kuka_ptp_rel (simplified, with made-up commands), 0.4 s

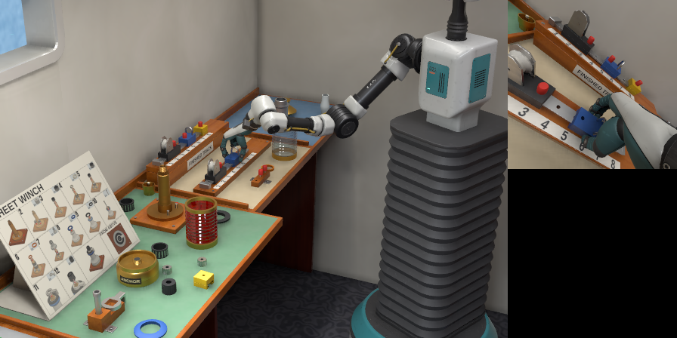R joints 34 20 73 -13 -84 54, 555 -475 39, 0 0 -100, 46 -89 0, 32, tips 15 23 124, 24 70 125, 7 70 125, -10 43 55, -22 42 51. Torso joints 364. Base. Camera 2020 1463 1113, -57 -71 -42, -78 63 0

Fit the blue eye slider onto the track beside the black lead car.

PTP_REL {A1 1.09, A2 -0.73, A3 -1.54, A4 -0.81, A5 0.54, A6 0.04}
GRIP(17.0)
